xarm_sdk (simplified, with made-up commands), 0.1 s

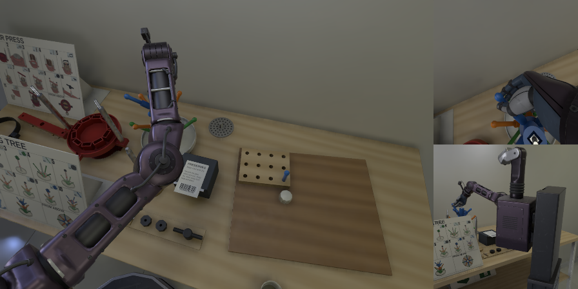R 649 -404 257, 48 63 -61, 36 -78 -52, 7, tips 13 30 105, 20 50 105, 5 50 105, -8 36 47, -18 35 43. Base. Camera 12 -483 747, 56 -9 -83, -22 -97 -5
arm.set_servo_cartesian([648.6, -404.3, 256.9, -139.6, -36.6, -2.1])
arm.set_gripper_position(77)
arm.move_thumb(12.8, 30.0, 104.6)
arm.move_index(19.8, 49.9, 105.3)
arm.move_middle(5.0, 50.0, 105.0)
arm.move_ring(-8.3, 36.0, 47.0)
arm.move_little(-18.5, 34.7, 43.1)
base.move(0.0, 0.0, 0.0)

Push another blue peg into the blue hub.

arm.set_servo_cartesian([645.0, -403.1, 252.9, -139.6, -36.6, -1.5])
arm.set_gripper_position(0)
arm.move_thumb(13.9, 41.3, 101.1)
arm.move_index(18.9, 44.1, 103.4)
arm.move_middle(4.7, 44.2, 102.3)
arm.move_ring(-8.4, 36.2, 46.9)
arm.move_little(-18.2, 34.7, 43.2)
